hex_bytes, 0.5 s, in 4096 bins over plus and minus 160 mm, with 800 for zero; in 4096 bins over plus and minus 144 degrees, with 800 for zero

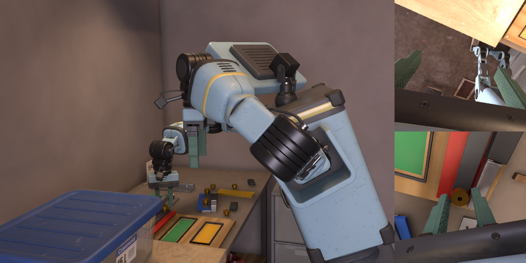R -141 525 1430, 0 100 0, -98 0 -19, 33. L -5 224 926, 0 100 -1, 16 1 99, 110. Base. Camera 589, -1 17 98, 100 3 0

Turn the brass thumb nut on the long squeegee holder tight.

7FC7F98037FC7FE4A1B27800800800800800800000800800800
